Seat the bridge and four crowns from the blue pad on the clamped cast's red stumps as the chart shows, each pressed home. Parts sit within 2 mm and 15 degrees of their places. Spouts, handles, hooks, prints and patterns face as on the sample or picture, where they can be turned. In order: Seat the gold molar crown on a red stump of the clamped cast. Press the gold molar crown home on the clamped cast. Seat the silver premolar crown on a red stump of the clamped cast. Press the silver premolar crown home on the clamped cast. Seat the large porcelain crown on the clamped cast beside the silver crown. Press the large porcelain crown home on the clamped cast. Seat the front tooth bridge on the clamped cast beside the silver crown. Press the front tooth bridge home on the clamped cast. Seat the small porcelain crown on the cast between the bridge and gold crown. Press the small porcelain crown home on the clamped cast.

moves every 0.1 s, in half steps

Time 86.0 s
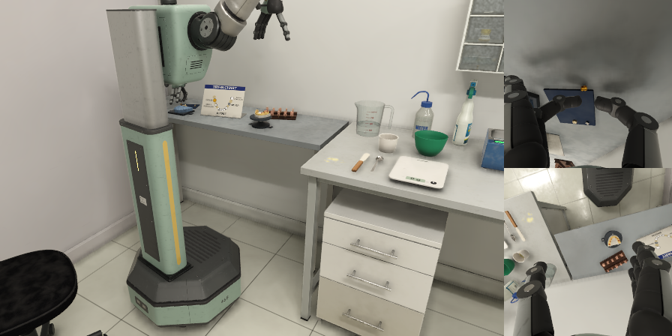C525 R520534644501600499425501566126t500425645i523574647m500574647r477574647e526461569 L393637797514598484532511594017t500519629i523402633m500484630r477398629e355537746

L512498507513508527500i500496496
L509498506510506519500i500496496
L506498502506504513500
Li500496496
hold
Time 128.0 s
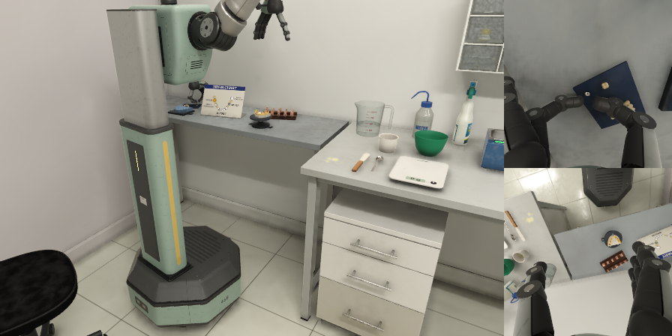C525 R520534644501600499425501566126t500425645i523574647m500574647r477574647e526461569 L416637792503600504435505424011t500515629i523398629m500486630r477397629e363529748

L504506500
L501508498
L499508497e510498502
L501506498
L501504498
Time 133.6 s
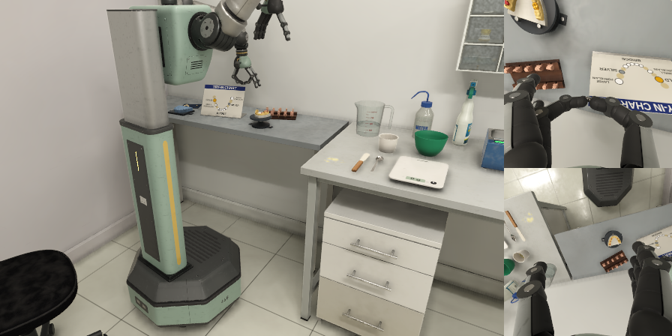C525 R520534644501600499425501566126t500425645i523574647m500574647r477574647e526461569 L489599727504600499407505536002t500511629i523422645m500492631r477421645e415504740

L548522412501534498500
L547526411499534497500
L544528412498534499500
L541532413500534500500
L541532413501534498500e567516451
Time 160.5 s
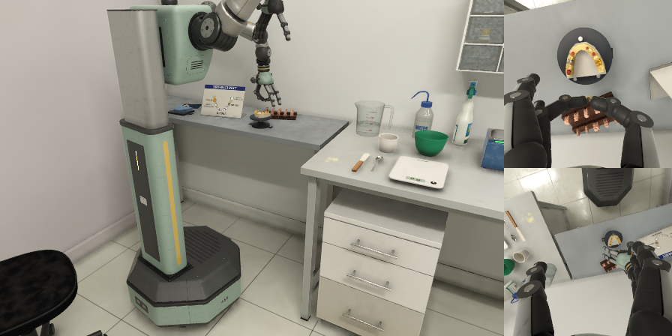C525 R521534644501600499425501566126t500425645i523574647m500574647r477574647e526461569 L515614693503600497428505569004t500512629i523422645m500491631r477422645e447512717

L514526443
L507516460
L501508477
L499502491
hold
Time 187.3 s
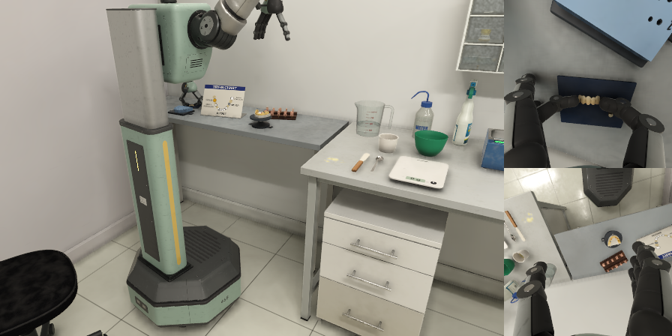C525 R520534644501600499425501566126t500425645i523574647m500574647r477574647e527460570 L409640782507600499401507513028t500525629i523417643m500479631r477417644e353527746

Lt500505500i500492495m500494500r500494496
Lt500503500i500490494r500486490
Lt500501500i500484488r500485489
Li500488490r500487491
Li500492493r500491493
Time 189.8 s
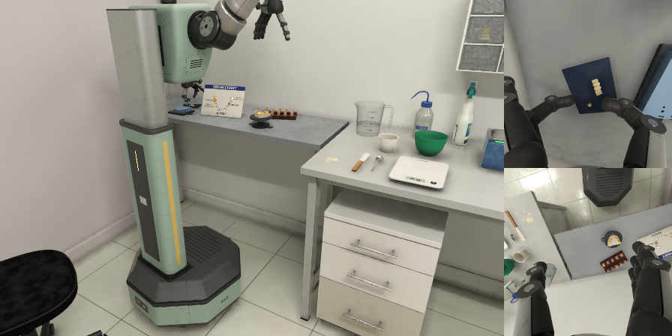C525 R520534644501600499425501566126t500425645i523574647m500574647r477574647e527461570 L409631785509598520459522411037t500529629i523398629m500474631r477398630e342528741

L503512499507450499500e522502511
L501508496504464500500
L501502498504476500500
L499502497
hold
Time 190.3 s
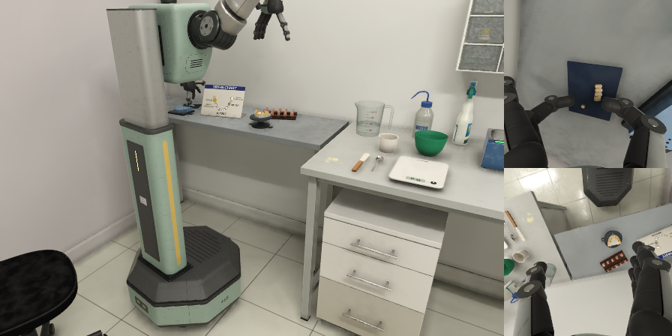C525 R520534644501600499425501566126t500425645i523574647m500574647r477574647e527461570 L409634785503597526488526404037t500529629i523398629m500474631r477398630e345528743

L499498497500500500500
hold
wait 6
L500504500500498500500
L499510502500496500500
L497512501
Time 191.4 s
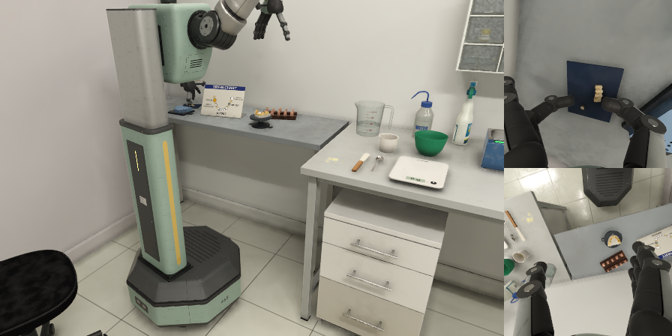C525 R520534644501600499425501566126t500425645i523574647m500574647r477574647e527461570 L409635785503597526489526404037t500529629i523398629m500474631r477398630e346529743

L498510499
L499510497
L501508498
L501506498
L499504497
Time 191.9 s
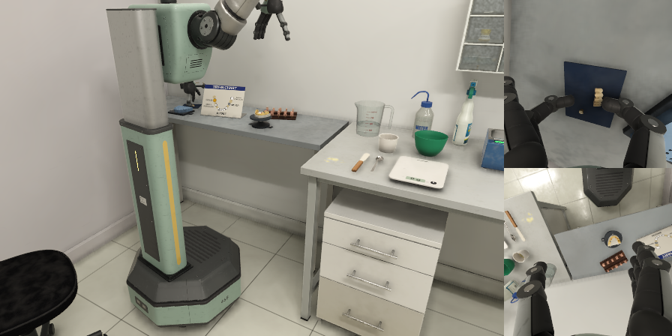C525 R520534644501600499425501566126t500425645i523574647m500574647r477574647e527461570 L409638786503597526489526404037t500529629i523398629m500474631r477398630e347530743

hold
hold
hold
L502496501
L501494503
L502494505
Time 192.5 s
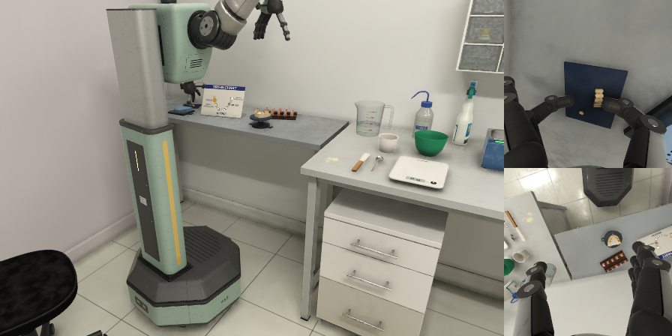C525 R520534644501600499425501566126t500425645i523574647m500574647r477574647e527461570 L409638786503597526489526404037t500529629i523398629m500474631r477398630e347530743

L500494504
L500492504
L500492504
L500494504
L500496504
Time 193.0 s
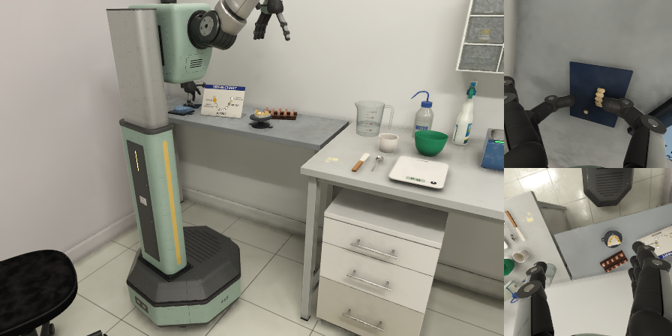C525 R520534644501600499425501566126t500425645i523574647m500574647r477574647e527461570 L409637788503597526489526404037t500529629i523398629m500474631r477398630e347530744

hold
L501498503
L501498503
L501498503
L499496502
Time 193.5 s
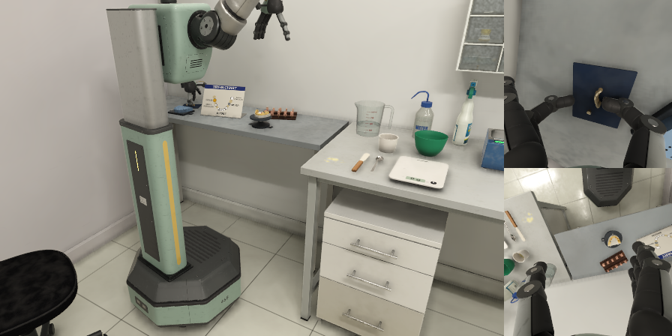C525 R520534644501600499425501566126t500425645i523574647m500574647r477574647e527461570 L409637789503597526489526404037t500529629i523398629m500474631r477398630e348530744

L499496502
L499496502
L501496503
L500492500
L501488498
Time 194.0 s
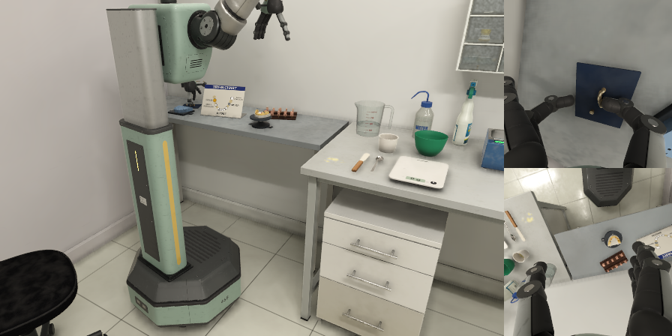C525 R520534644501600499425501566126t500425645i523574647m500574647r477574647e527461570 L409636790503597526489526404037t500529629i523398629m500474631r477398630e348530744

L499488497496500500500
L500490496491500501500
L499496493487500501500
L500500489484500502500
L500502489482500501500
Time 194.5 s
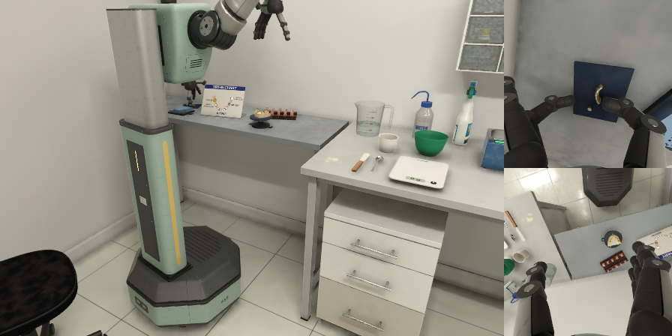C525 R520534644501600499425501566126t500425645i523574647m500574647r477574647e527461570 L409635789502599516489517402037t500529629i523398629m500474631r477398630e350529745

L500502489482500501500
L497500490486500503500
L500498494490500503500
L500498496496500500500
hold
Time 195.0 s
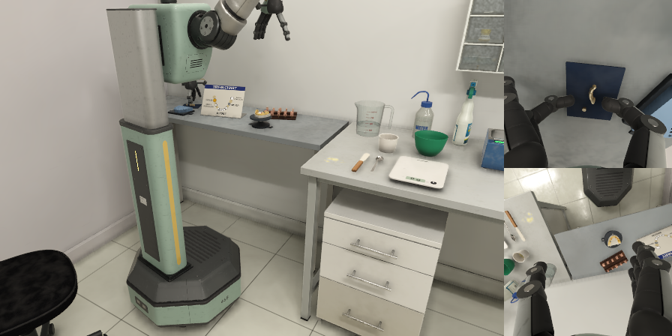C525 R520534644501600499425501566126t500425645i523574647m500574647r477574647e527461570 L409636787501600505489505401037t500529629i523398629m500474631r477398630e354530746

hold
hold
Lt500496501m500504500
Lt500493501m500507500
Lt500490500m500510500
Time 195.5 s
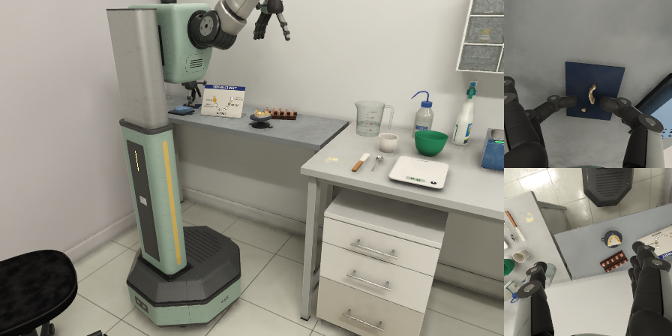C525 R520534644501600499425501566126t500425645i523574647m500574647r477574647e527461569 L409636787501600505489505401029t500525629i523398629m500478631r477398630e354530746

Lt500491500m500505500
Lt500498500m500505500
Lt500499500m500503500
Lt500499500
Lt500497499
Lt500499499i500501501m500503499
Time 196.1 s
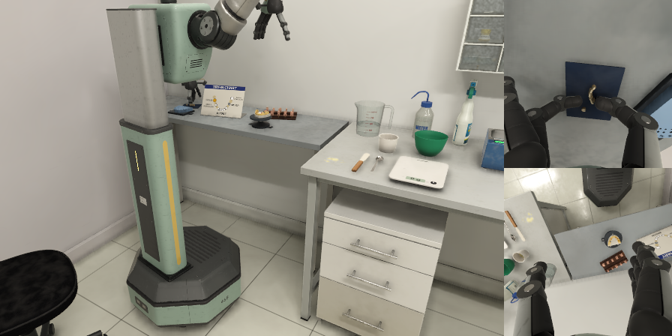C525 R520534644501600499425501566126t500425645i523574647m500574647r477574647e527461570 L409636787501600505489505401016t500519629i523398629m500485631r477398630e354530746

Lt500497498i500504504m500506497r500504503
Lt500500499i500499500m500501500r500499499
Lt500499500m500498501
hold
Lr500499499
hold
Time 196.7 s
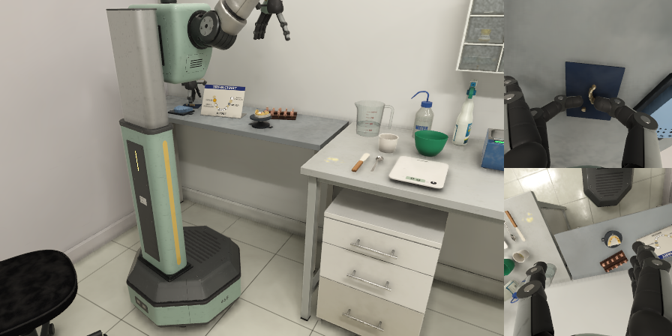C525 R520534644501600499425501566126t500425645i523574647m500574647r477574647e527461570 L409636787501600505489505401014t500517629i523399630m500485631r477397629e354530746

hold
L500502496500494500500
L498506495500490500500
L497510497500492500500
L499512497
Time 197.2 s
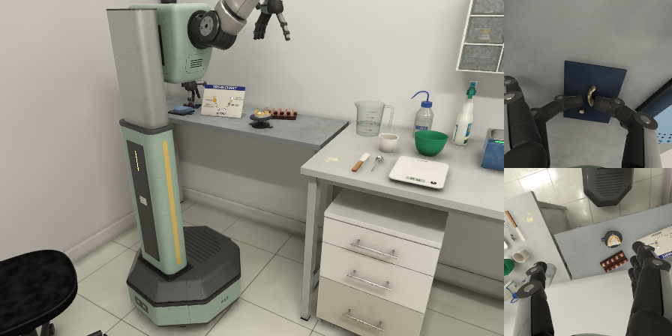C525 R520534644501600499425501566126t500425645i523574647m500574647r477574647e527461570 L409638787501600505494505400014t500517629i523399630m500485631r477397629e354530746

L499512497e513502505
L499510497
L501508498
L501506498
hold
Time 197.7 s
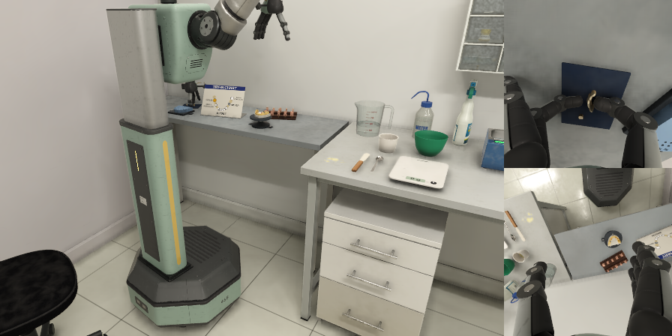C525 R520534644501600499425501566126t500425645i523574647m500574647r477574647e527461569 L409641787501600505494505400014t500517629i523399630m500485631r477397629e356531746

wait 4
L499498497
hold
hold
Lt500496500m500504500
Lt500495500m500505500
Lt500495500m500505500
Lt500496500m500505500
Lt500496500m500505500
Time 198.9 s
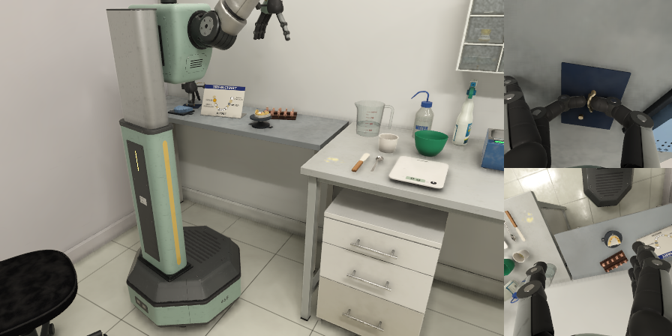C525 R520534644501600499425501566126t500425645i523574647m500574647r477574647e527461570 L409641787501600505494505400004t500512629i523399630m500490631r477397629e356531746

Lm500505500
Lt500500499i500499499m500502498
Lt500497497i500501501m500506495r500504504
Lt500494495i500504504m500510492r500506505
Li500507506r500506505
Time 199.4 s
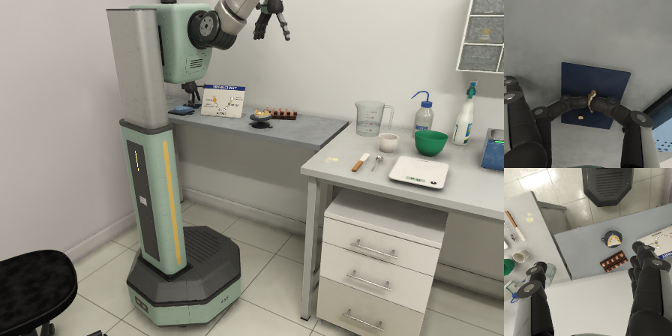C525 R520534644501600499425501566126t500425645i523574647m500574647r477574647e527461570 L409641787501600505494505400001t500512629i523400632m500493630r477400631e356531746

L500494496t500492495i500508506m500511494r500506505
L500488496r500506505
L501480498i500506504r500507505
L500474500i500506504r500506504
L501474498i500507504
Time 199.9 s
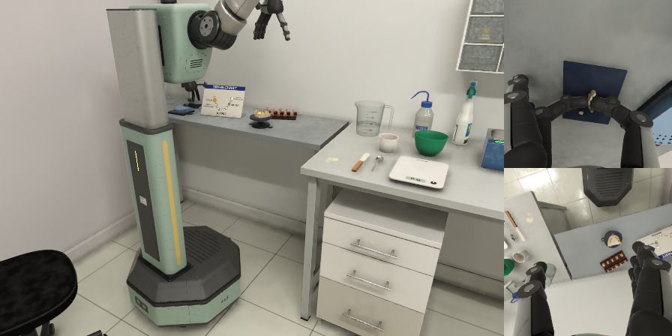C525 R520534644501600499425501566126t500425645i523574647m500574647r477574647e527461570 L409637787501600505494505400001t500512629i523410639m500493630r477410639e354530746

L501478498r500505503
L499484497i500504502r500505503
L499490497i500504502r500505503
Li500504502r500504502
hold
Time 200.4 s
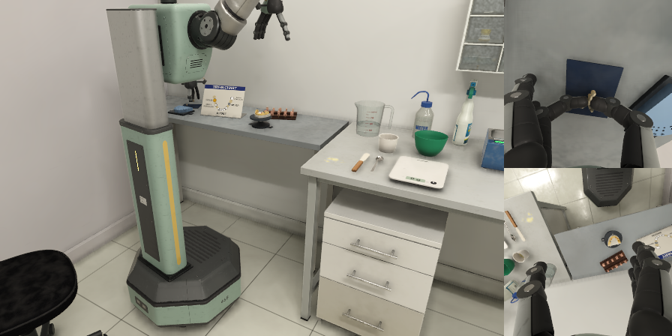C525 R520534644501600499425501566126t500425645i523574647m500574647r477574647e527461570 L409634787501600505494505400001t500512629i523419644m500493630r477417643e353529746

Li500503501r500502501
Li500503501r500503501
hold
L511488494
L529472486500502500500i500501500r500503501
L549454479500518500500
L568440471497544501500
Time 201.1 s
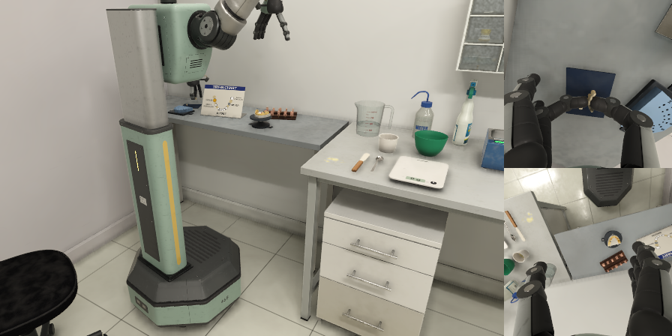C525 R520534644501600499425501566126t500425645i523574647m500574647r477574647e527461570 L414629784501600505489505401001t500512629i523422645m500493630r477422645e355527747

L576436466497564501500e546466514
L581434464497570501500
L580436463497570501500e558458510
L580438461497570503500e568450508
L581438459497570503500e574442504
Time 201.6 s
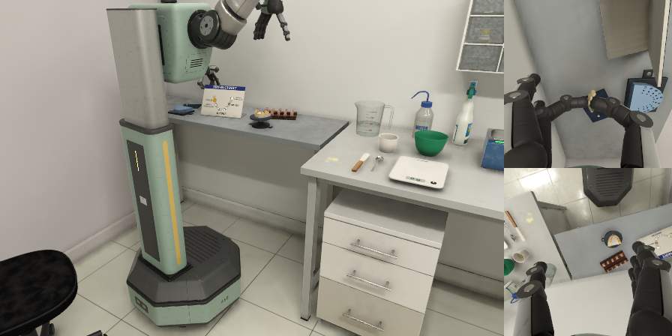C525 R520534644501600499425501566126t500425645i523574647m500574647r477574647e527461570 L436612775502600502432503427001t500512629i523423645m500493630r477422645e369516749

L578444456497568503500e572444499
L581446453497570501500e578450495
L578450450499568502500
L579454443499570502500
L577460436499570504500
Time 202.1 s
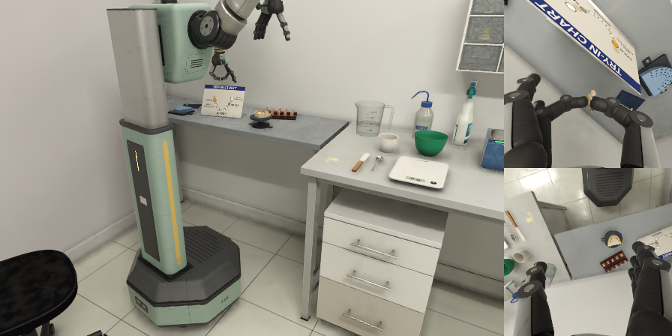C525 R520534644501600499425501566126t500425645i523574647m500574647r477574647e527460570 L457598762500600500401500483001t500512629i523423645m500493630r477422645e388504748

L577468432499570504500
L574474424499570502500e579472476
L568484417499570502500
L560494414501568503500m500510495
L555504410499568502500
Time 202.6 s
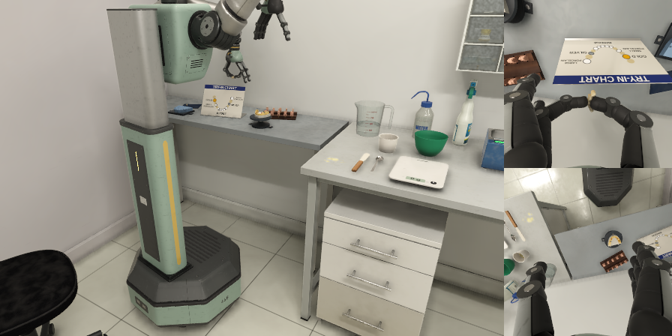C525 R520534644501600499425501566126t500425645i523574647m500574647r477574647e526461569 L477593741497600502412497547001t500512629i523423645m500493630r477422645e408497741

L551512406500570500500
L544518406502570501500e565492466
L540524406502570501500e569494461
L537530407502568501500
L535536406502570501500
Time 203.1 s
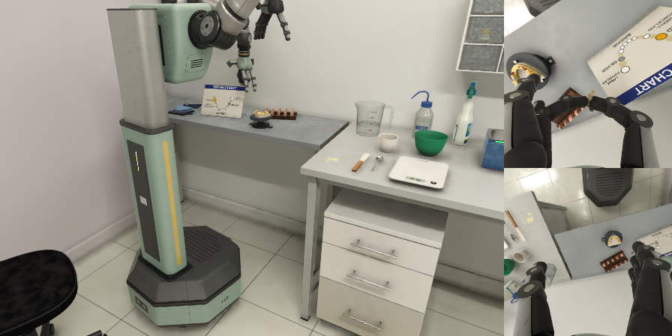C525 R520534644501600499425501566126t500425645i523574647m500574647r477574647e527460569 L489599716497600505459494591001t500512629i523423645m500493630r477422645e426496732

L535538408503570499500
L535542413503568499500
L536546411503568499500
L537546414503568499500
L538546421501554498500
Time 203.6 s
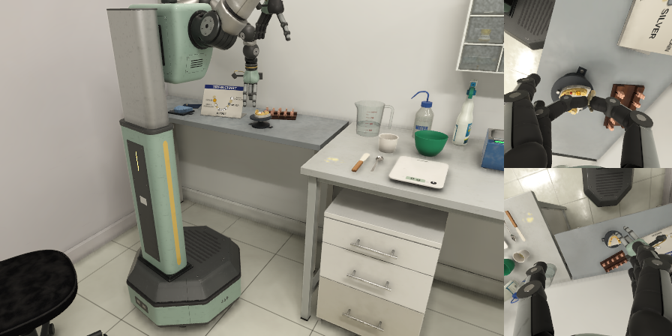C525 R520534644501600499425501566126t500425645i523574647m500574647r477574647e527460570 L500611692501600509523491597001t500512629i523423645m500493630r477422645e444501718

L535540434
L526532450500506500500
L518522466
L509514482
hold
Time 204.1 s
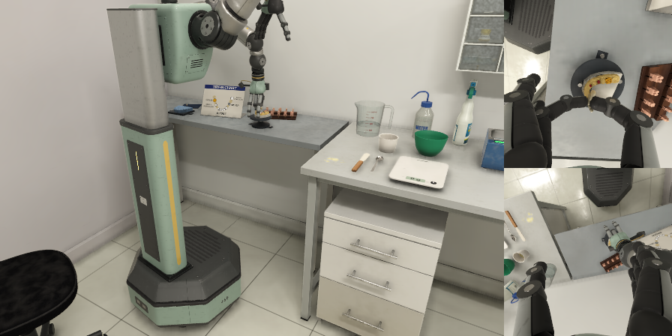C525 R521534644500600499425501566126t500425645i523574647m500574647r477574647e527460570 L507619679502600509534491594001t500512629i523423645m500493630r477422645e453508709

L498498499
hold
hold
hold
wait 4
L496500500
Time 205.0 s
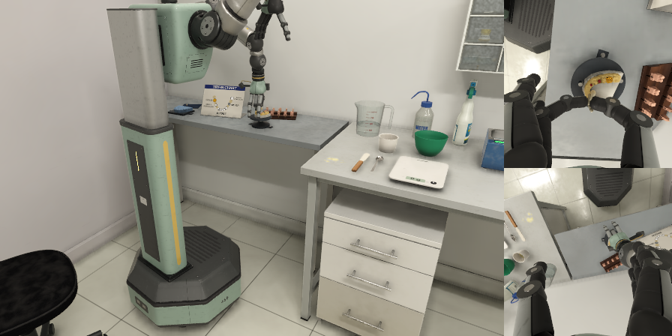C525 R520534644500600499425501566126t500425645i523574647m500574647r477574647e527460570 L507619679502600508533491594001t500512629i523423645m500493630r477422645e453508709

L493500501
hold
hold
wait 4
L498504499
L499508497
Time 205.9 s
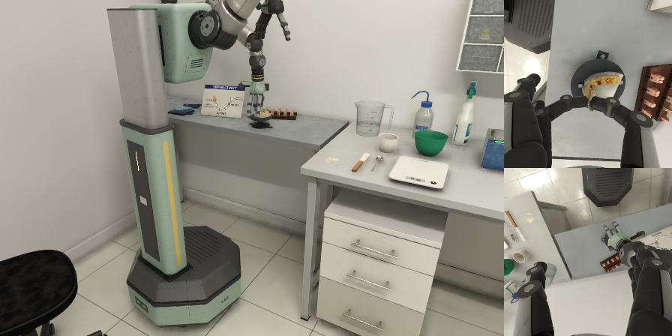C525 R520534644500600499425501566126t500425645i523574647m500574647r477574647e527460570 L507620680502600508533491594001t500512629i523423645m500493630r477422645e453509709

L498510499
L498506499
L498504499
L498504499
L497504501t500492494
